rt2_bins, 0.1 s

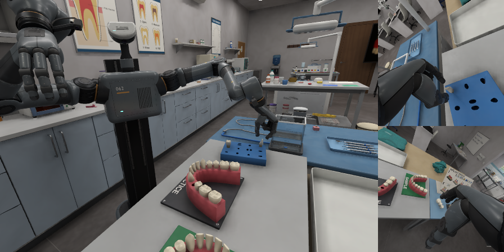R 548 -260 365, 0 0 -100, 100 0 0, 96, tips 17 -13 122, 29 106 123, 6 107 125, -18 107 121. L 565 439 91, -16 -14 -98, -56 -81 20, 13, tips 17 -26 123, 25 -67 125, 6 -43 75, -13 -40 66. Base. Camera 1055 -202 410, -83 45 -33, 49 87 -5

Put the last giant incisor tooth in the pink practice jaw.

0 128 128 128 128 128 128 0 128 128 128 128 128 128 128 128 128 128 128 128 128 128 125 128 129 128 220 128 128 128 128 128 128 128 128 128 128 128 128 128 128 128
